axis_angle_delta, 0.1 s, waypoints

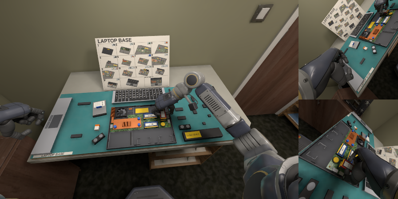R 463 -106 893, 0 0 -100, 0 100 0, 15, tips 18 26 107, 17 67 108, 6 45 63, -11 43 56, -22 42 51. L 348 357 1042, 0 0 -100, -90 43 0, 7, tips 18 -31 106, 18 -63 108, 6 -44 74, -10 -40 66, -21 -39 60. Base. Camera 110 -6 1429, 65 -6 -76, -9 -100 0

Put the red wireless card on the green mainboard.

right position: 0.0 0.0 -0.4; rotation: 0.60 0.79 0.11 0.5; gripper: 0.0; thumb: -0.1 0.6 -0.2; index: 0.1 -0.7 -0.3; middle: 0.0 -0.1 0.0; ring: 0.0 0.0 0.0; little: 0.0 0.0 0.0
left position: 0.0 0.0 0.0; rotation: 0.98 0.18 -0.13 0.2; gripper: 0.8; thumb: 0.0 0.1 0.0; index: 0.0 0.0 0.0; middle: 0.0 0.0 0.0; ring: 0.0 0.0 0.0; little: 0.0 0.0 0.0
base: 0.0 0.0 0.0
